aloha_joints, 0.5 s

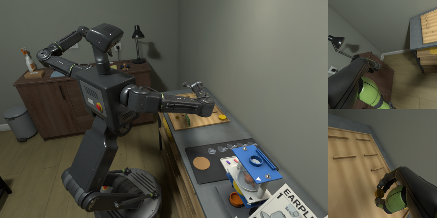R joints 72 40 -83 86 48 -60 53, 609 -201 91, 0 -1 -100, 100 2 0, 17, tips 15 29 124, 24 62 126, 6 60 125, -10 42 56, -22 42 51. L joints 62 115 -35 112 109 -75 7, 314 483 385, 0 0 -100, -100 0 0, 96, tips 15 12 123, 21 -106 124, 4 -106 125, -13 -107 122, -28 -104 102. Torso joints 395. Base. Camera -415 -793 815, 61 57 -55, 67 -74 -3
[1.078, 2.010, -0.611, 1.952, 1.899, -1.304, 0.115, 1.00, 0.015, 0.012, 0.123, 0.021, -0.106, 0.124, 0.004, -0.106, 0.125, -0.013, -0.107, 0.122, -0.028, -0.104, 0.102, 1.264, 0.705, -1.447, 1.493, 0.834, -1.043, 0.930, 0.18, 0.015, 0.029, 0.124, 0.024, 0.062, 0.126, 0.006, 0.060, 0.125, -0.010, 0.042, 0.056, -0.022, 0.042, 0.051, 0.395, 0.000, 0.000, 0.000]

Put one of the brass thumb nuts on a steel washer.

[1.078, 2.009, -0.614, 1.952, 1.897, -1.302, 0.114, 1.00, 0.015, 0.012, 0.123, 0.021, -0.106, 0.124, 0.004, -0.106, 0.125, -0.013, -0.107, 0.122, -0.028, -0.104, 0.102, 1.296, 1.084, -1.423, 1.847, 0.922, -1.079, 0.912, 0.03, 0.016, 0.043, 0.120, 0.022, 0.053, 0.123, 0.005, 0.053, 0.122, -0.010, 0.044, 0.055, -0.022, 0.042, 0.051, 0.395, 0.000, 0.000, 0.000]
